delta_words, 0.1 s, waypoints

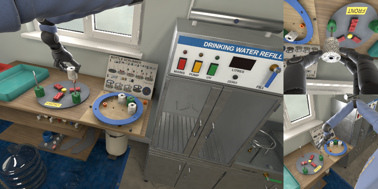R -400 479 899, 9 88 47, -98 0 18, 47, tips 0 -35 176, 15 34 178, -15 35 178. Base. Camera 760, 7 57 82, 99 -11 0

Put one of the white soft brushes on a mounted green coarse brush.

R down 6 near 1 cw 1 close 14t500515496i500488497m500488497 B500500500
